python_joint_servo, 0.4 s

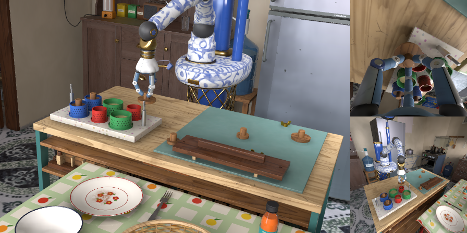R joints -23 49 -39 86 34 58 -19, 589 -13 129, -1 1 -100, 100 -9 -1, 21, tips 0 -19 147, 15 9 147, -16 9 146. Torso joints 566. Base. Camera 2034 784 698, -84 -39 -38, -44 90 6
arm.servo_j([-0.405, 0.851, -0.678, 1.494, 0.597, 1.021, -0.337])
arm.gripper.move(0.021)
arm.move_thumb(0.000, -0.019, 0.147)
arm.move_index(0.015, 0.009, 0.147)
arm.move_middle(-0.016, 0.009, 0.146)
torso.move(0.566)
base.move(0.000, 0.000, 0.000)

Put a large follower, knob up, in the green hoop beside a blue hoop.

arm.servo_j([-0.154, 0.952, -0.656, 1.223, 0.580, 1.151, -0.419])
arm.gripper.move(0.007)
arm.move_thumb(0.000, -0.012, 0.144)
arm.move_index(0.006, 0.004, 0.142)
arm.move_middle(-0.008, 0.005, 0.143)
